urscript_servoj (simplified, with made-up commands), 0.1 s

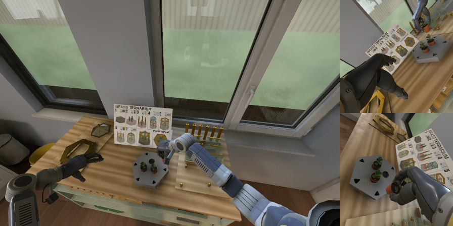R joints 26 32 -63 82 36 -61 -13, 503 -10 137, -1 -1 -100, 66 75 -1, 31, tips 15 22 124, 23 69 125, 6 69 125, -10 43 56, -22 41 51. L joints 86 23 -51 84 72 -82 -75, 446 354 174, 26 -22 -94, -72 60 -34, 96, tips 15 12 123, 21 -106 124, 4 -106 125, -13 -107 122, -28 -104 102. Torso joints 732. Base. Camera 117 -7 802, 75 -7 -65, -9 -100 0
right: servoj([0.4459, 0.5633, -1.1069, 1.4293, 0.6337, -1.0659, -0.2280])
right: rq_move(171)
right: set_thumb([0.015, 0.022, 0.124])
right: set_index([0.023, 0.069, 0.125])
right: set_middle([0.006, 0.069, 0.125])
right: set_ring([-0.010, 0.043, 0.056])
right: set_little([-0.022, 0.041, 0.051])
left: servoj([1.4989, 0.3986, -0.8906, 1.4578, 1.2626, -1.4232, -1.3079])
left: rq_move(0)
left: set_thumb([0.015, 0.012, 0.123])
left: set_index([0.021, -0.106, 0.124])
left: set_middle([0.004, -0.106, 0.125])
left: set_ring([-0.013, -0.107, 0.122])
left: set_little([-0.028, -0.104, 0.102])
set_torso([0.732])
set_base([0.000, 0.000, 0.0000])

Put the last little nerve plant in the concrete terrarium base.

right: servoj([0.2500, 0.6682, -1.0661, 1.2469, 0.7109, -0.9746, -0.2303])
right: rq_move(210)
right: set_thumb([0.016, 0.038, 0.120])
right: set_index([0.022, 0.060, 0.123])
right: set_middle([0.005, 0.061, 0.122])
right: set_little([-0.021, 0.041, 0.052])
left: servoj([1.4995, 0.3984, -0.8904, 1.4580, 1.2631, -1.4241, -1.3081])
